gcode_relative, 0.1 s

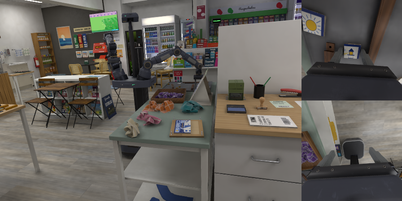R 445 4 306, 0 0 -100, 0 -100 0, 110. L -145 727 17, 0 0 -100, 4 -100 0, 57. Base. Camera 2240 969 576, -90 -32 -28, -31 95 -8

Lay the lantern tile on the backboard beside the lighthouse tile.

T2 G91 G1 X0.0 Y0.0 Z0.0 A0.0 B0.0 C0.0 S42.9
